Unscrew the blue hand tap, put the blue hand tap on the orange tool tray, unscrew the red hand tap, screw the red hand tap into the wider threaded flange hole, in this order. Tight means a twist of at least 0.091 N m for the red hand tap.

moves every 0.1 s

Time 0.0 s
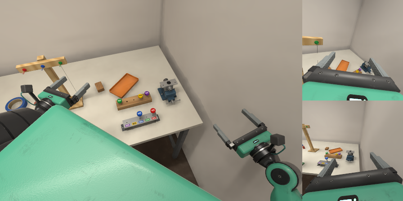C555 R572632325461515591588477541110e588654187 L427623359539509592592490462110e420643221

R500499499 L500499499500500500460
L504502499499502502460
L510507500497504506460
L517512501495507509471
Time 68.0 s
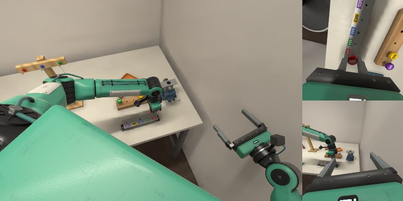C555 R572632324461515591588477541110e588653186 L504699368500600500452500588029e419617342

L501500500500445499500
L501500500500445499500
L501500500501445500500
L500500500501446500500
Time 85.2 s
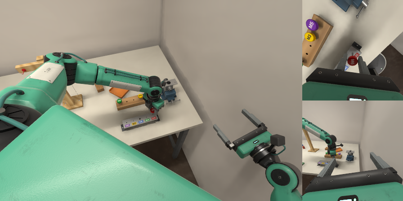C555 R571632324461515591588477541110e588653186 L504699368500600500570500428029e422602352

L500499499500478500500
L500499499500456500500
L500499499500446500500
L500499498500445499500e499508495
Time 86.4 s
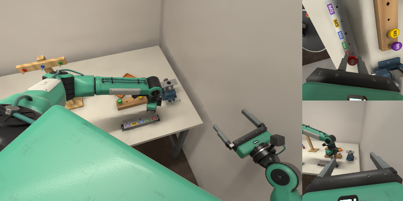C555 R572632324461515591588477541110e588653186 L504699368499600500516500599029e419614344

L504499500500445499500e502511493
L504499501500445499500e502511493
L504499501501445499500e502513491
L504500502501445499500
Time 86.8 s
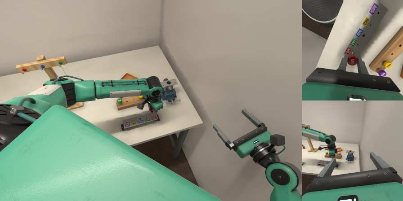C555 R572632324461515591588477541110e588654186 L504698368499600499430500572029e419619341

L503500502501445499500
L502499502501445499500
L502499502501446500500
L502500501501444500500
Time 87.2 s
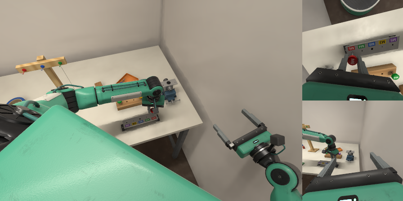C555 R572632324461515591588477541110e588654186 L504698368499600499400499497029e419626335

L501500501501445499500e504514488
L501500501501445499500
L501499501501445499500
L501499501501444500500
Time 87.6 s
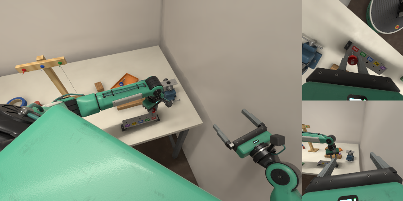C555 R571632324461515591588477541110e588653186 L504698368500600499435499424029e421632329

L500498500501445500500
L500498500501446500500e509516483
L500497500501445500500
L500497499501449500500
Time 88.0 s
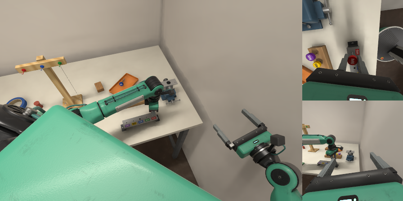C555 R571632324461515591588477541110e588653186 L504698368499600500513500401029e425640320

L500497499500468499500
hold
L500497499500498500500
hold
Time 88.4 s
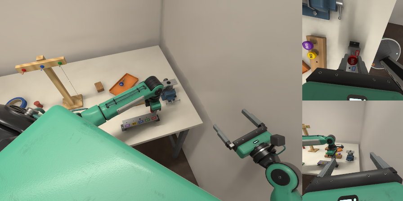C555 R571632324461515591588477541110e588653186 L504698369500600500531500405029e427643317

hold
L500498499500524500510e493490513
L500498499500547500500
L500499499500554500500
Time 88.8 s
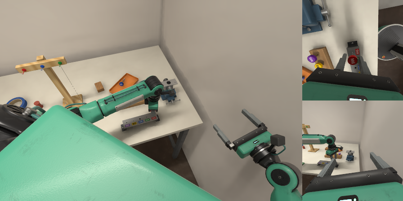C555 R571632324461515591588477541110e588653186 L504698369500600500497500400039e425639321

L499500499500555500500
L499500499500555500500e492481520
L500500499500555500500
L500500500499554500500
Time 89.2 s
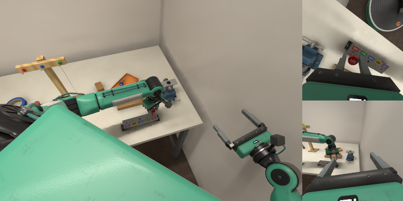C555 R571632324461515591588477541110e588653186 L504698369500600500424500435039e421632329

L500499499499555500500
L499499499500555500500
L500499499500555500500e497483515
L500498500500554500500
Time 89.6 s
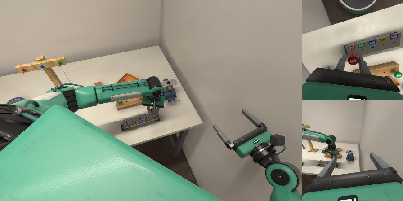C555 R571632324461515591588477541110e588654186 L504698369500600500403500524039e419625335

L500498500500555500500
L500499499499554500500
L500499499499555500500
L500499499500554500500e501486512
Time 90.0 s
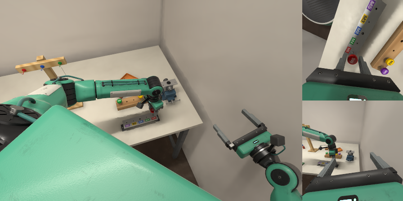C555 R571632324461515591588477541110e588653186 L504699369500600500452500588039e419619340

L500498499500554500500
L500498499500555500500
L500499499500555500500
L500499499500555500500
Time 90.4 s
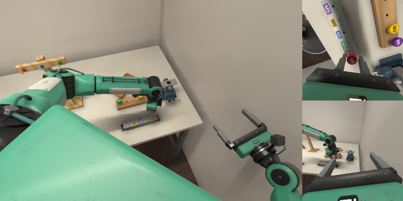C555 R571632324461515591588477541110e588653186 L504698368500600500533500594039e419613345

L500498499500554500500e504487510
L500498499500554500500
L500499500500554500500
L500499499500555500500
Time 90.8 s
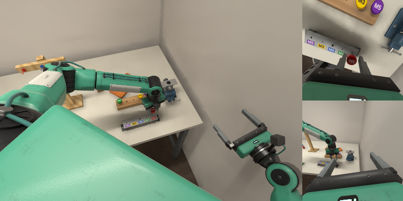C555 R571632324461515591588477541110e588653186 L504698369500600500592500540039e420608348

L500499499500555500500
L500499499501555500500
L500499499501555500500e505488508
L500498499500555500500
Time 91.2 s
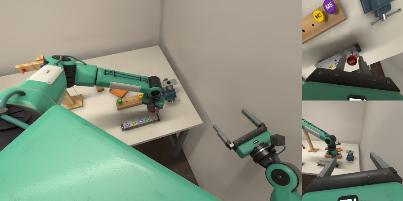C555 R571632324461515591588477541110e588653186 L504698368500600500595500469039e421604351

L500498499500551500496
L500499499500531500500
L500499499500506500488
L500499498500478500500
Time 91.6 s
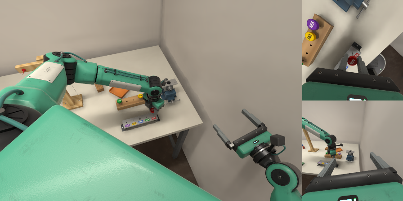C555 R571632324461515591588477541110e588653186 L504698369500600500571500429029e422601353

L500499499500456500500
L500499498500447500500
L500499498500444500500
L501499498500445499500e499509495
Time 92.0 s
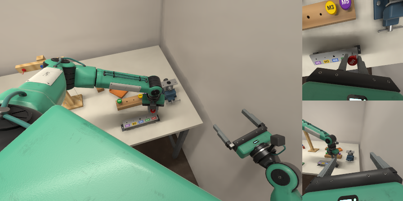C555 R571632324461515591588477541110e588653185 L504698369500600500600500506029e421605350

L501499498500445499500
L502499498500445499500
L503500498500445499500
L503500498500445499500
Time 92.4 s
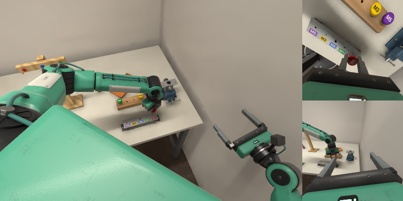C555 R572632324461515591588477541110e588653186 L504698369499600500571500570029e419609347

L504500498500445499500
L504500499500445499500
L504500499501444499500e502511493
L504500500501444499500
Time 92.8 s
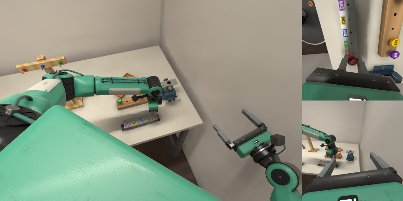C555 R572632324461515591588477541110e588654186 L504698368499600500485500599029e419615344

L504500501500445499500
L504500501500446499500
L503500501501445499500
L503500502501444499500
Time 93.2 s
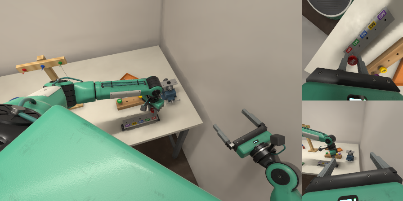C555 R572632324461515591588477541110e588654186 L504698368500600500417500556029e419620339

L503500502501444500500
L502500502501444500500e504514489
L502500502501445499500
L501500502501445499500
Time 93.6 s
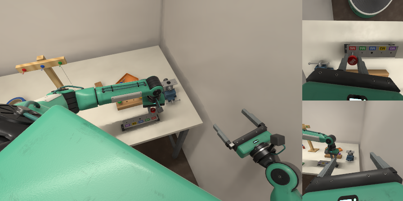C555 R572632324461515591588477541110e588654186 L504698368499600499403499476029e420627334

L501500501501445499500
L501499501501444499500
L501499501501445500500e506515485
L500498501501445500500
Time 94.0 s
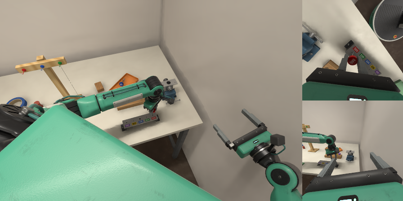C555 R571632324461515591588477541110e588654186 L504698368500600499452499412029e422634327

L500498500501445500500
L500497500501445500500
L500497499501450499500
L500497499500469499500
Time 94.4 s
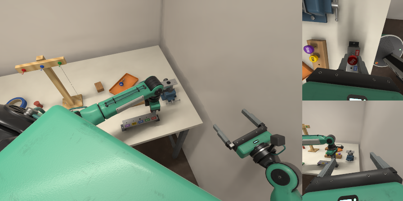C555 R571632324461515591588477541110e588653186 L504698368500600500527500404029e426642318

L500497499500489500500
hold
hold
L500498499500523500510
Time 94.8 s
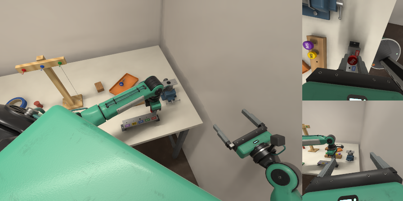C555 R571632324461515591588477541110e588653186 L504698369500600500527500404030e427643317

L500498499500546500500
L499499499500555500500
L499501499500555500500
L499501500500554500500e492482520
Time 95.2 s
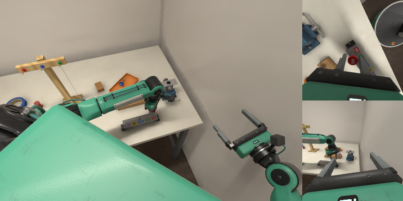C555 R571632324461515591588477541110e588653186 L504698368500600500448500414039e423636324

L499500499500555500500
L500499499499555500500
L500499499499555500500
L500499500500555500500
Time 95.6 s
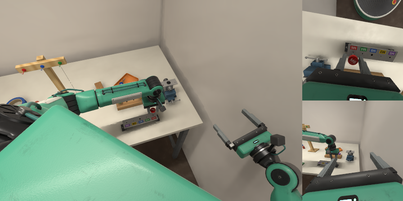C555 R571632324461515591588477541110e588653186 L504698369500600500402500482039e420629332

L500499499500554500500e498483516
L500498499500555500500
L500498500500554500500
L500499499500555500500
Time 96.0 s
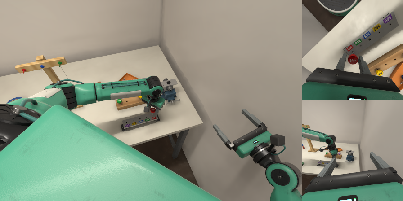C555 R571632324461515591588477541110e588653186 L504698369500600500414500551039e419622338

L500499499500555500500
L500498499500555500500
L500498499500555500500e502485512
L500499499500554500500
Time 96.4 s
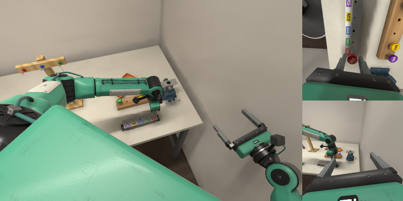C555 R571632324461515591588477541110e588654186 L504698369500600500491500600039e418616342

L500499499500555500500
L500499499500554501500
L500498499500555501500
L500499499500555500500
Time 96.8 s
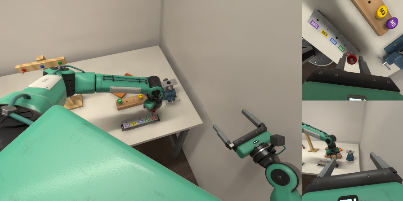C555 R571632324461515591588477541110e588653186 L504698368500600500568500573039e419611346

L500499499500555500500e503487509
L500499499500555500500
L500498499500554500500
L500499499500555500500
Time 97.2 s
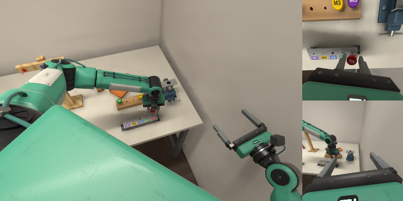C555 R571632324461515591588477541110e588653186 L504698368500600500600500500039e420606349

L500499500500555500500
L500499499500555500500
L500498499500550500496e505489507
L500498499500531500500
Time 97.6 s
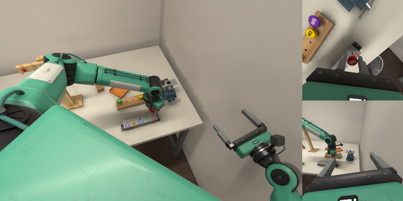C555 R571632324461515591588477541110e588654186 L504698369500600500572500430035e422602352

L500499499500506500488
L500500498500478500500
L500499499500456500500
L500500498500447500500
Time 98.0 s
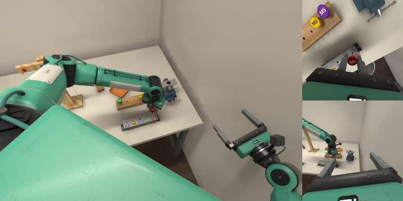C555 R571632324461515591588477541110e588653185 L504698369500600500593500464029e421603351

L500500498500445500500
L501500498500444500500
L501500498500444500500
L502500498500444499500e500510494
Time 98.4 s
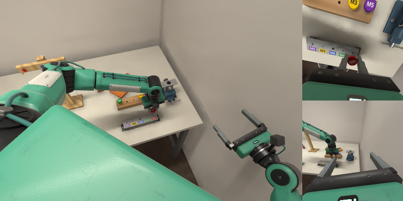C555 R572632324461515591588477541110e588653186 L504698369500600500589501545029e420608348

L503500498500445499500
L503500498500444500500
L503500498501444500500
L504500499501444499500
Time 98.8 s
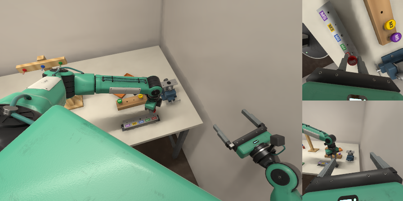C555 R572632324461515591588477541110e588653186 L504698369499600500536501593029e419613345

L504500499500445499500
L504500500500445499500
L504500501501445499500
L504500501501444499500e502512492
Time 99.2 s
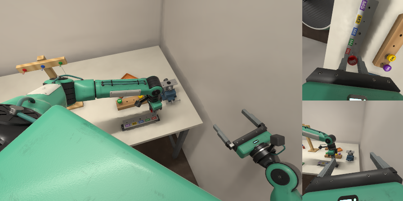C555 R572632324461515591588477541110e588653186 L504698368499600500455500589029e419618341

L503500501501445499500
L503500501501445499500
L502500501500444499500
L502500501500444499500
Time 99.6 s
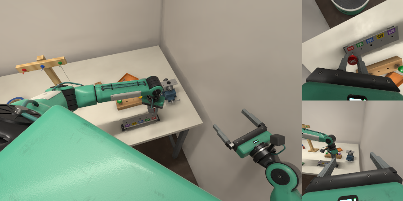C555 R572632324461515591588477541110e588654186 L504698368500600499401500517029e419624336

L502500501501445499500
L501500501501445500500e505514488
L501500501501444500500
L501500501501444500500
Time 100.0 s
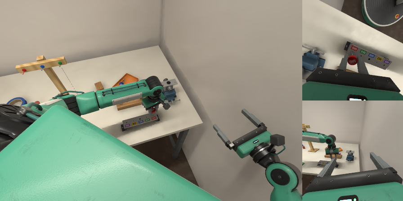C555 R571632324461515591588477541110e588654186 L504698368499600500421499439029e420630331

L501499501501444499500
L500499500501445499500
L500498500501445500500e509516483
L500498500500445500500
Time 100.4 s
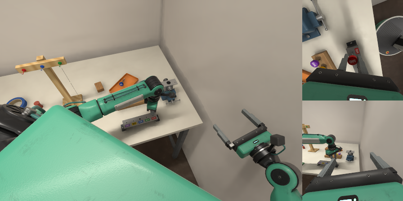C555 R571632324461515591588477541110e588653186 L504698368500600500493500400029e424638322

L500497499500448500500
L500497499500468500500
hold
hold
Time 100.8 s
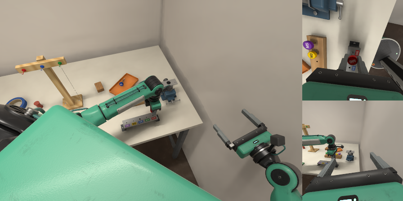C555 R571632324461515591588477541110e588653186 L504697368500600499531500405029e427643317

hold
L500498499500523500510e494491511
L500498499500546500500
L499499499500554500500
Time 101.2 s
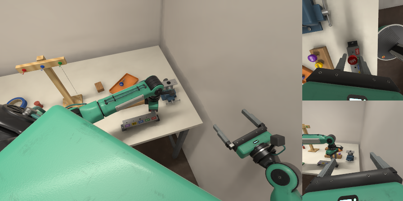C555 R571632324461515591588477541110e588653186 L504697369500600500487500401039e425639321

L500501499500555499500e490482520
L500501499500554499500
L499500500500555500500
L499499499499555500500
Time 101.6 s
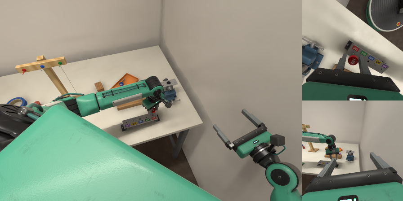C555 R571632324461515591588477541110e588653186 L504698369500600500418500443039e421632329

L500499499499554500500e497483518
L500499500500554500500
L500498500500554500500
L500498499500555500500
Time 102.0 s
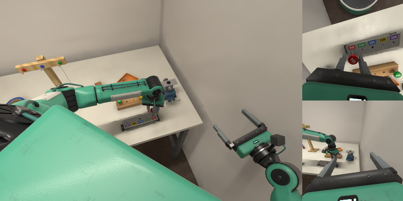C555 R571632324461515591588477541110e588653186 L504698369500600500403500523039e419625335

L500499499500556500500
L499499499500554500500e500485513
L500499499500554500500
L500498499500555500500
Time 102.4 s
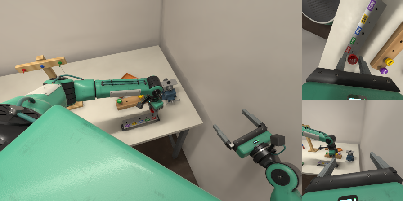C555 R571632324461515591588477541110e588653186 L504698368500600500452500588039e418618341

L500499499500555500500
L500499499500554500500
L500499499500555500500e504486511
L500498499500554501500
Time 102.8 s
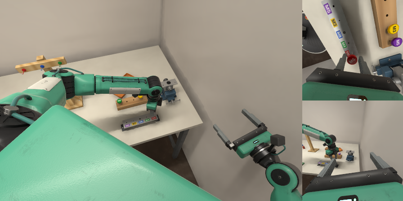C555 R571632324461515591588477541110e588654186 L504698369500600500532500595039e419613345

L500498500500555500500
L500499499500555500500
L500499499500554500500
L500498499500555500500
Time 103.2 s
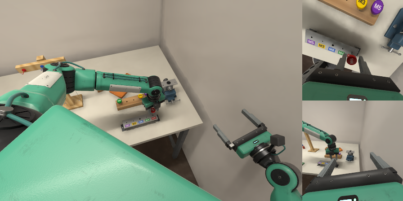C555 R571632324461515591588477541110e588653186 L504698368500600500592500540039e420608348

L500498499500555500500e504487509
L500499499500555500500
L500499499500554500500
L500499499500554500500
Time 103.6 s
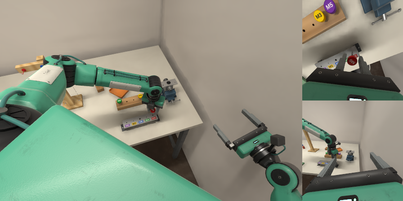C555 R571632324461515591588477541110e588653186 L504698368500600499591500459039e421603351

L501498499501551500496
L500499499500531500500
L500499499500506500488
L500499499500478500500
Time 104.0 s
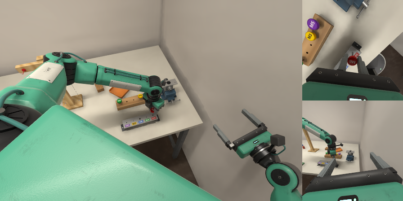C555 R571632324461515591588477541110e588653186 L504698368500600500571500429029e422601353

L500499499500456500500
L500499499500447499500e499508495
L500499498500445499500
L501499498500444500500
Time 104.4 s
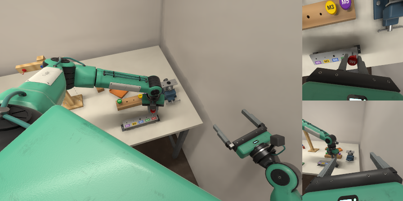C555 R571632324461515591588477541110e588653186 L504698369500600500600500495029e420605350

L501499498500445500500
L502499498500446500500
L502499498500445499500
L503499498500445499500
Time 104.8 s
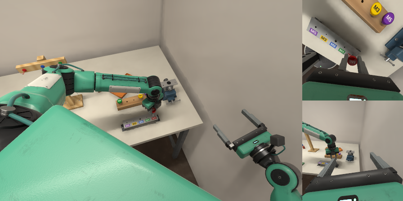C555 R572632324461515591588477541110e588653186 L504698369500600500562500578029e419610347

L503499499500445500500e501511494
L504499499500446500500
L504499500501446499500
L504499500501446499500
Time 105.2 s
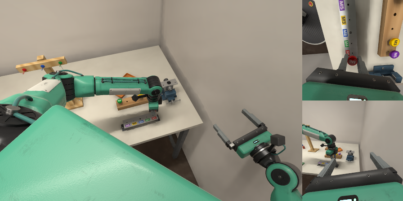C555 R572632324461515591588477541110e588654186 L504698368499600500485500599029e419615344

L504499501501445499500
L504499501501445499500
L503499501501445499500e502512491
L503499501500446499500
